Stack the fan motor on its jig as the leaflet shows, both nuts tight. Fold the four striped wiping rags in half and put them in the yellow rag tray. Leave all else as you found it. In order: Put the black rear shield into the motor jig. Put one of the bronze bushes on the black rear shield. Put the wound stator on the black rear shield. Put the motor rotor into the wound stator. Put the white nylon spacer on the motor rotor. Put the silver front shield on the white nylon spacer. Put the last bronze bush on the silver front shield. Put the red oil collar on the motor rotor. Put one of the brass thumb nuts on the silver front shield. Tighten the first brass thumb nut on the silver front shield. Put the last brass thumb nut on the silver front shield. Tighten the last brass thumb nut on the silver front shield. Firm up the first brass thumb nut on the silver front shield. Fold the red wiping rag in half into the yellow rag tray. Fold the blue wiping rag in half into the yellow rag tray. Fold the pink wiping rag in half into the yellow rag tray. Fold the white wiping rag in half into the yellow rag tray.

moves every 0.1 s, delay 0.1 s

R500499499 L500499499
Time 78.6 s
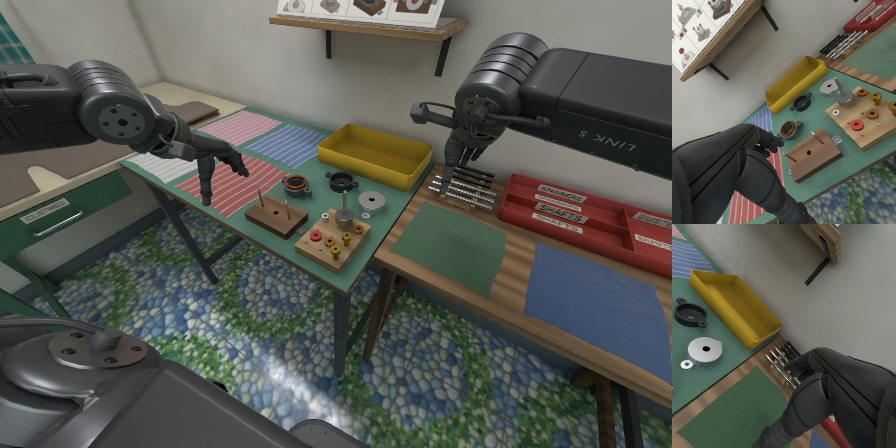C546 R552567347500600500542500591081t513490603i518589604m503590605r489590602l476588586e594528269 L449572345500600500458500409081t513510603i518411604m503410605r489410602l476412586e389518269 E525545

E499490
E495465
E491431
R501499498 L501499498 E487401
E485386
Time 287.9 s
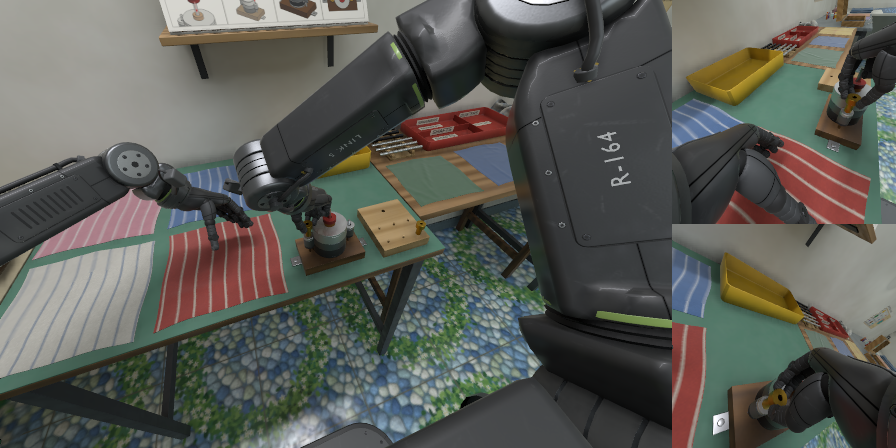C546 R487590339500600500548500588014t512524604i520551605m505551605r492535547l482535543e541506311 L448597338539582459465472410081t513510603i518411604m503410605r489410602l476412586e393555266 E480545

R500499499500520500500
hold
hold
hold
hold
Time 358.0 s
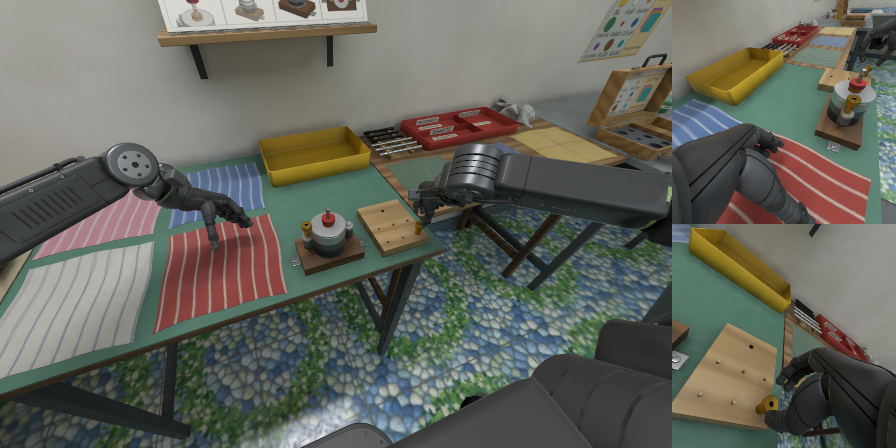C546 R549598352500600500502500600031t512518605i520561605m505561606r492534555l482533550e615549290 L448597338539583459465472410081t513510603i518411604m503410605r489410602l476412586e392555266 E480545

R500510498
R500512498
R500512498
R500510498
hold
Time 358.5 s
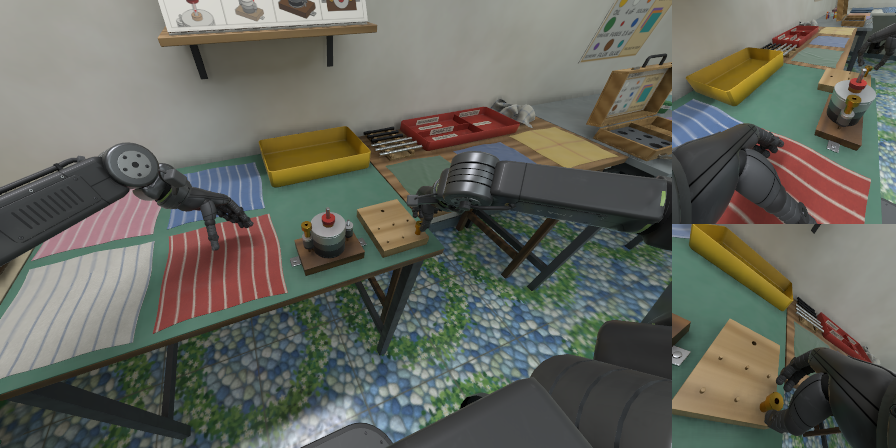C546 R549601352500600500502500600031t512518605i520561605m505561606r492534555l482533550e615550291 L448597338539583459465472410081t513510603i518411604m503410605r489410602l476412586e392555266 E480545

R500503498
hold
hold
hold
R500499499t500503500i500497500m500496500
Rt500506500i500495500m500494500
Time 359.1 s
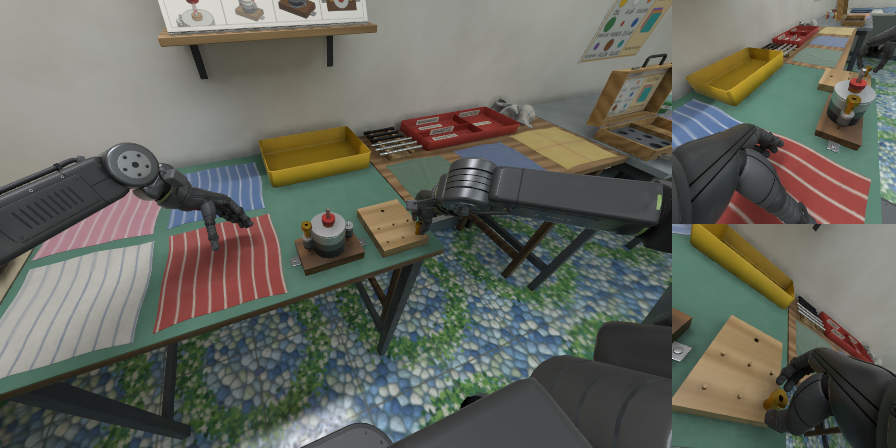C546 R549603352500600500502500600031t512518605i520561605m505561606r492534555l482533550e615550291 L448597338539583459465472410081t513510603i518411604m503410605r489410602l476412586e392555266 E480545

Ri500495500
Rt500505500i500495500m500494500
Rt500505500i500495500m500494500
Ri500495500m500494500
Rt500499500i500495500m500499499
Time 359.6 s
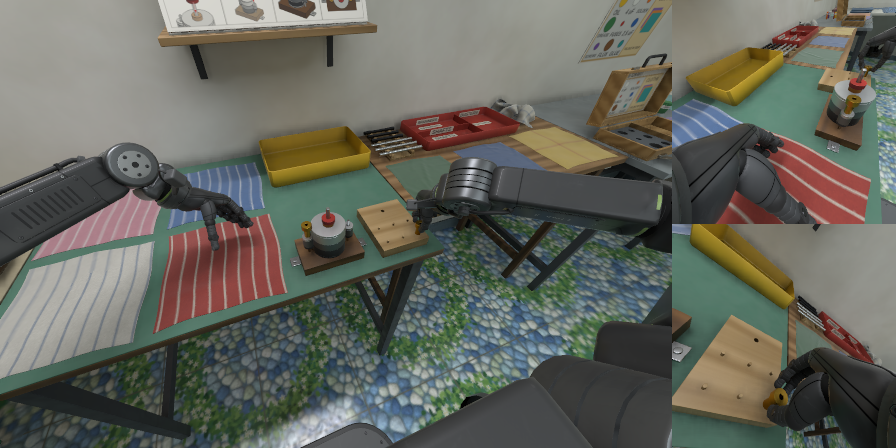C546 R549603352500600500502500600018t513523605i520554605m505554606r492534555l482533550e615550291 L448597338539583459465472410081t513510603i518411604m503410605r489410602l476412586e392555266 E480545

Rt500502499i500498500m500498499
Rt501508498i499498499m500496498
Rt501514497i499497499m500494498r500500498l500500498
Rt501511498i499498499
Ri500497499r500500497
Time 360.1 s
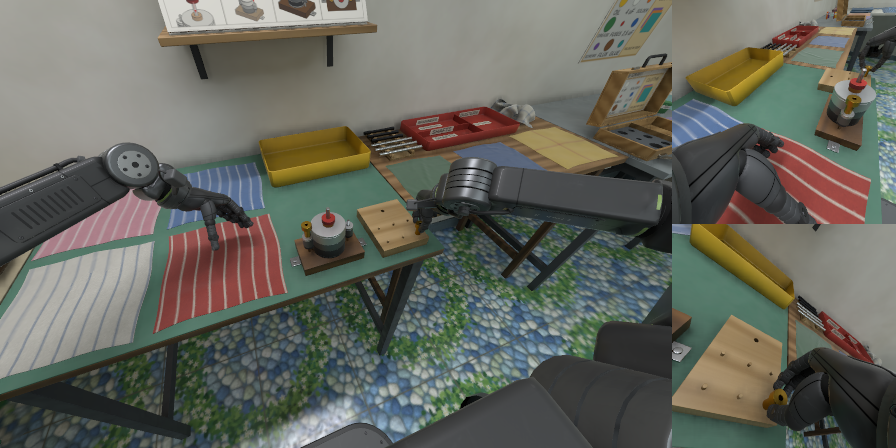C546 R549603352500600500502500600016t513524605i520552605m505552606r492534555l482533550e615550291 L448597338539583459465472410081t513510603i518411604m503410605r489410602l476412586e392555266 E480545

Rl501500498
Rm500495498r500500498
hold
Ri499496499r500500498l500500498
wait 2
R500495499t500509498r500501498l500501499
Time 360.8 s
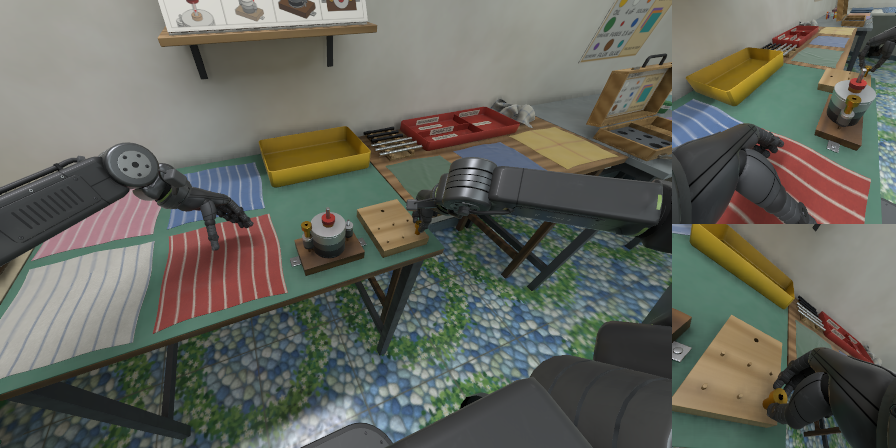C546 R549603352500600500502500600015t513525605i520552605m505552606r492533551l482533546e615550291 L448597338539583459465472410081t513510603i518411604m503410605r489410602l476412586e392555266 E480545

R500491499
R500488499
R499486499
R499484499
R499480499501498500500
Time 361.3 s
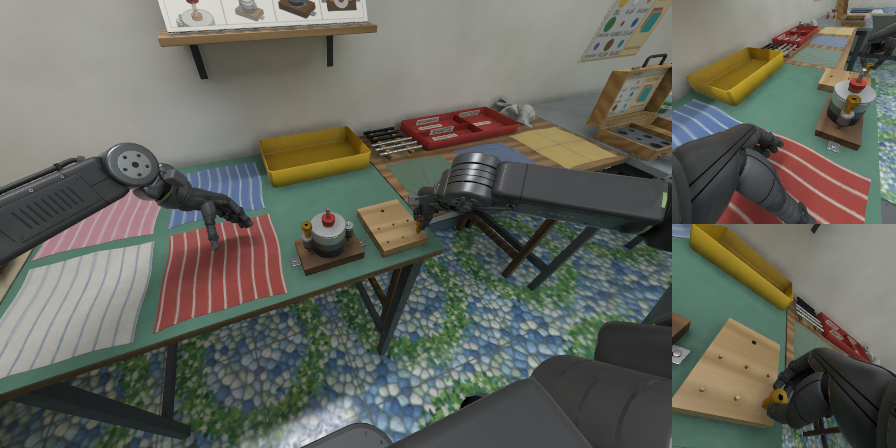C546 R549600352500600500502500600015t513524605i520552605m505552606r492534549l482534545e615550290 L448597338539582459465472410081t513510603i518411604m503410605r489410602l476412586e392555266 E480545

R496475498500495500500
R492471498500491500500
R484474497500487500500
R477479496500483500500
R473485496500480500500
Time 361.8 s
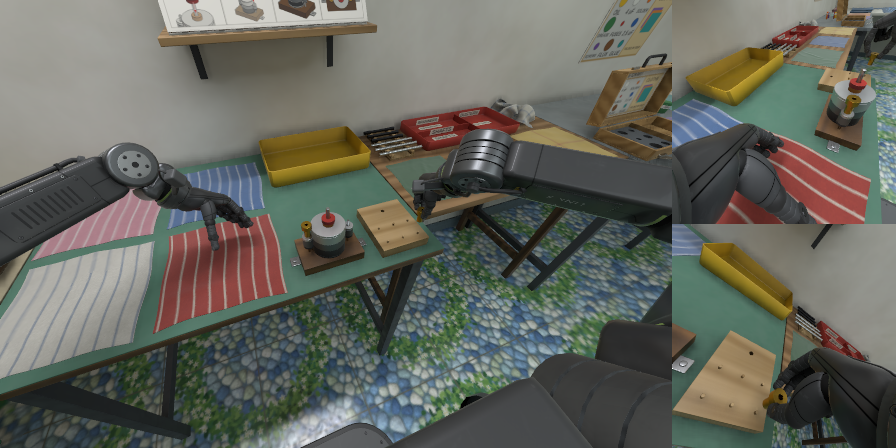C546 R547592352500600500494500600015t513524605i520552605m505552606r492534549l482534545e615549290 L448597338539583459465472410081t513510603i518411604m503410605r489410602l476412586e392555266 E480545

R470488496500479500500
R469490496500478500500t499510497r500501499l500501499
R469490495500478501500t499511496i499495498
R469490495500478501500t500512496m500494498
R470490495500479501500r499501499l500500499
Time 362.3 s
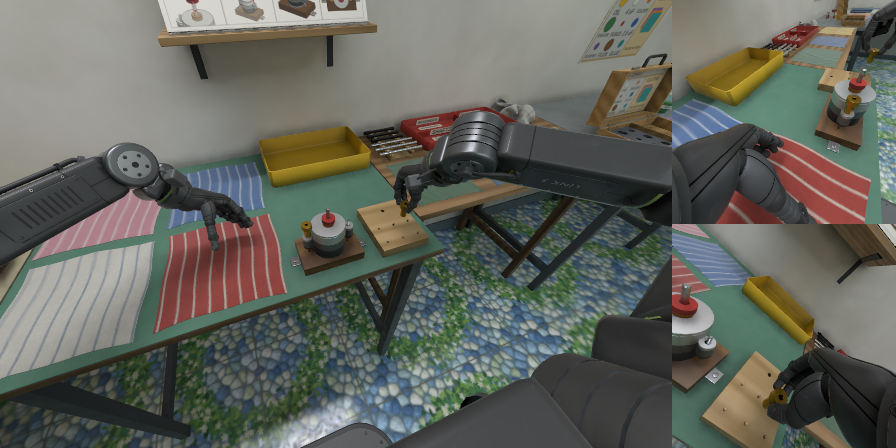C546 R536587350501600500467500595015t512525605i520552605m505553606r492535548l482535544e612545294 L448597338539583459465472410081t513510603i518411604m503410605r489410602l476412586e392555266 E480545

R470491496500479500500
R469490496501478500500
R469490496501478500500
R469490495500478501500
R468492495500479501500
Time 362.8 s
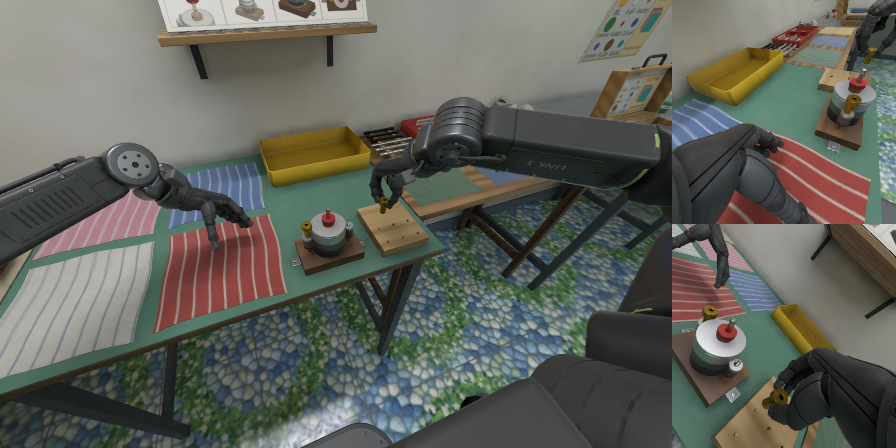C546 R524584349501600500442500581015t512525604i520552605m505553606r491536547l482535543e607541299 L448597338539583459465472410081t513510603i518411604m503410605r489410602l476412586e392555266 E480545

R466494494500479501500
R465500494500481501500
R466504493500483500500e478490518
R474509494500488500500e482493514
R483511496
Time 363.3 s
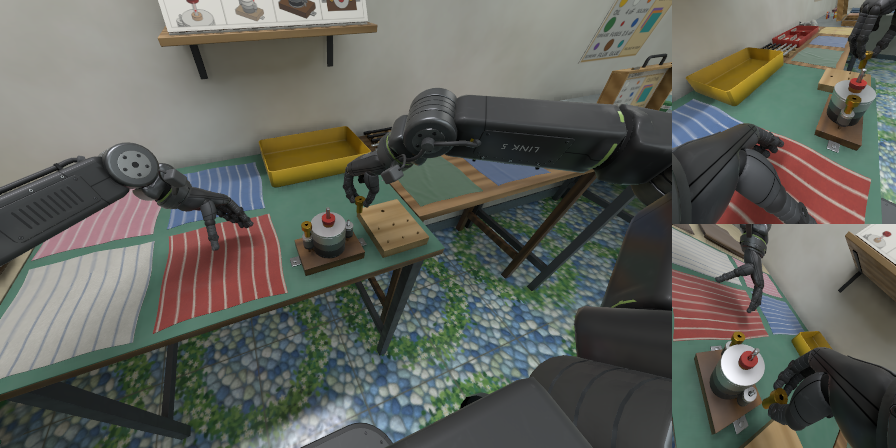C546 R512582347500600500422500563015t512525604i520552605m505553606r491536547l482535543e600537306 L448597338539583459465472410081t513510603i518411604m503410605r489410602l476412586e392555266 E480545

R491509497
Rt501508498i499496499m500494498
hold
hold
Rm500495498l500500501
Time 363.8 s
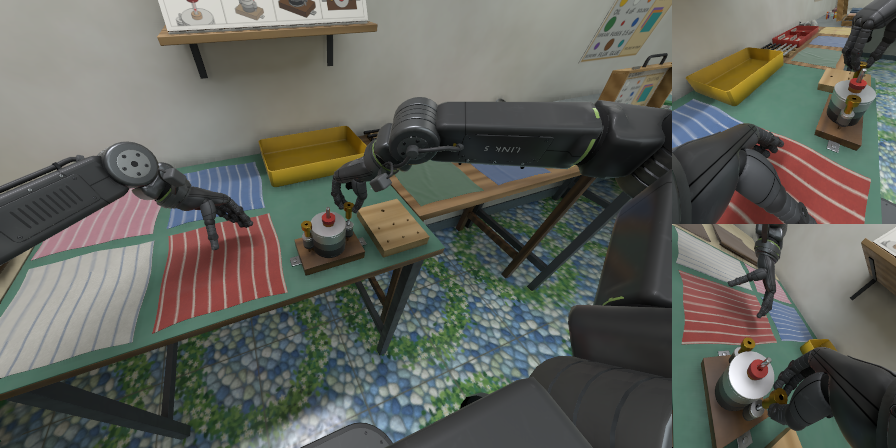C546 R507585347500600500418500558015t512525605i520552605m505553606r491536547l482535543e597536308 L448596338539583459465472410081t513510603i518411604m503410605r489410602l476412586e392555266 E480545

hold
hold
R500500499501500500500
R501500498502499500500
R501501498504499500500
R501502497504500500500
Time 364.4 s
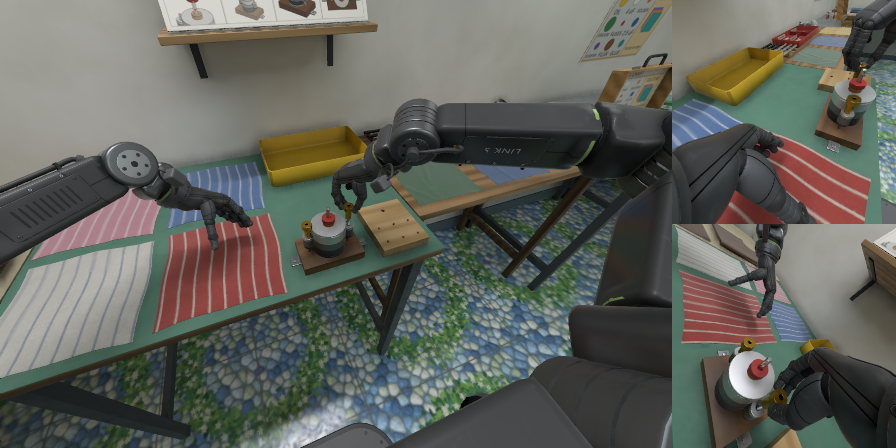C546 R507585347500600501418500558015t513525605i520552605m505553606r491536548l481535544e597536308 L448596338539582459465472410081t513510603i518411604m503410605r489410602l476412586e392555266 E480545

R500502497504500500500
R500502498503500500500
R500501498503500500500
hold
hold
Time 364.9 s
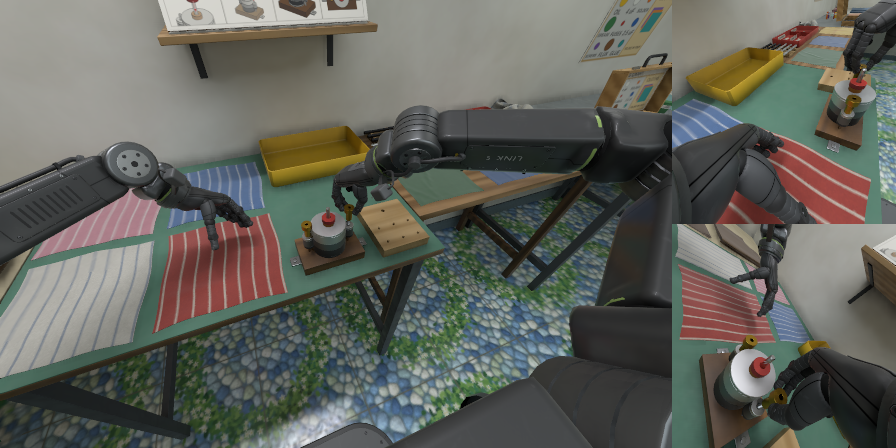C546 R508586346500600506418497557015t513525605i520552605m505553606r491536548l481535544e598537308 L448596338539582459465472410081t513510603i518411604m503410605r489410602l476412586e392555266 E480545

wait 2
R499500499
R499501499
R499502499
hold
R500502499
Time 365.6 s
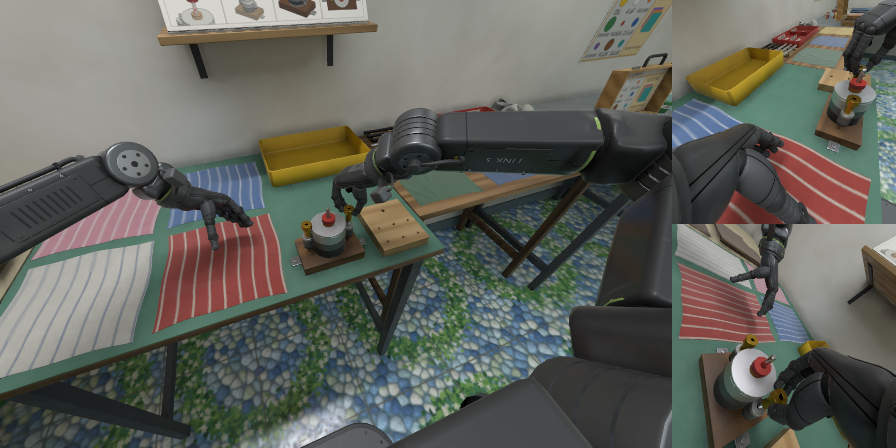C546 R507587346500600506418497557015t513525605i520552605m505553606r491536548l481535544e598537308 L448596338539582459465472410081t513510603i518411604m503410605r489410602l476412586e392555266 E480545

R500502499
R500502499
R500502499
hold
hold
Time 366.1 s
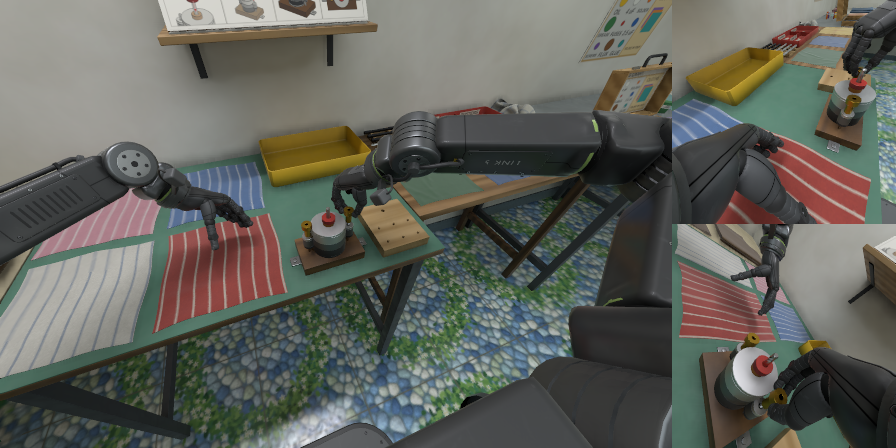C546 R507588346500600506418497557015t513525605i520552605m505553606r491536548l481535544e598537308 L448596338539582459465472410081t513510603i518411604m503410605r489410602l476412586e392555266 E480545

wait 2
R500501499
R500502499
R500503499
R500504499
hold
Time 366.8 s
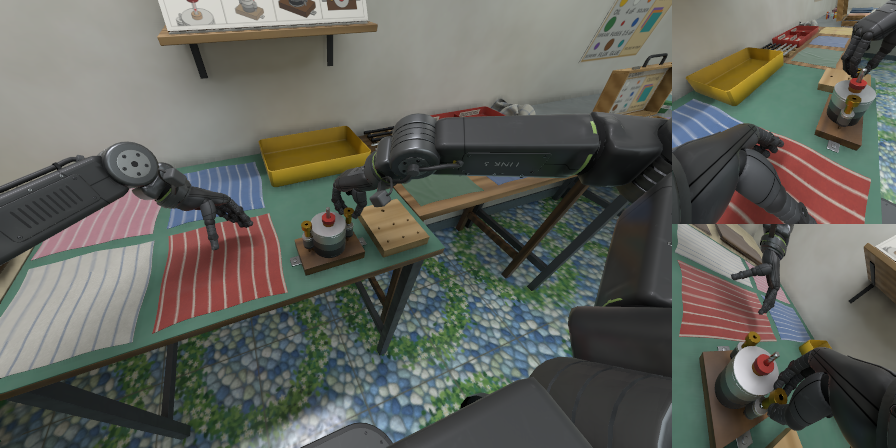C546 R507589346500600506418497557015t513525605i520552605m505553606r491536548l481535544e598537308 L448596338539582459465472410081t513510603i518411604m503410605r489410602l476412586e392555266 E480545

R500503499
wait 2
R500501499
Rt501511497i500496499m499494498l501500500
Rt501512497l501500499
hold
R500501499500501500500t501514496i499495498m500493497
R500501499500508500500t501516495i499494498m500492497
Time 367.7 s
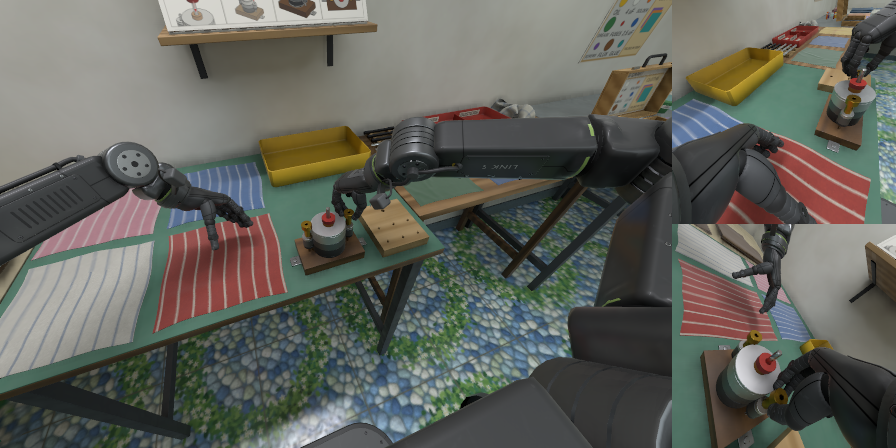C546 R507590346500600506418496557015t513524605i520552605m505552606r491536548l482535543e598538308 L448596338539583459465472410081t513510603i518411604m503410605r489410602l476412586e392555266 E480545

R499501499500515500500
R499501499500521500500t502516495
R499500499500525500500
R499500499500526500500e487491508
R499500499500527500500
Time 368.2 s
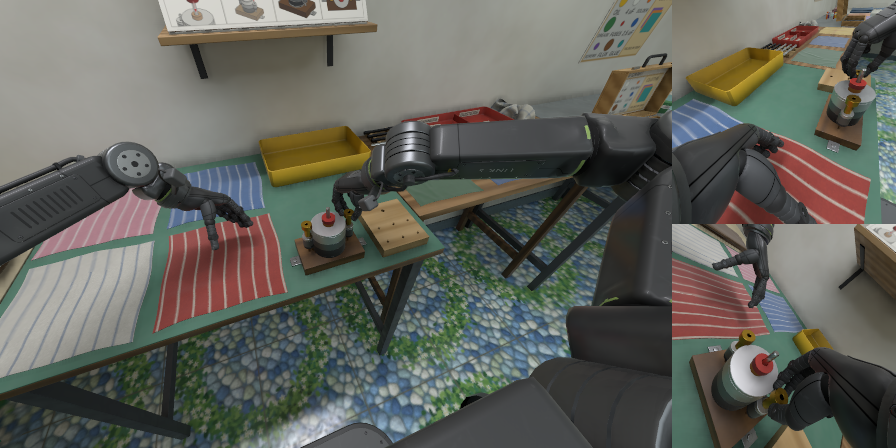C546 R507590346501600506430497571014t512525604i521551605m505552606r491536547l482535543e596537309 L448596338539583459465472410081t513510603i518411604m503410605r489410602l476412586e392555266 E480545

R499500499500526500500
R500500499501526500500
R500501499501526500500
R499501499501526500500
R499501499500527500500e475485511
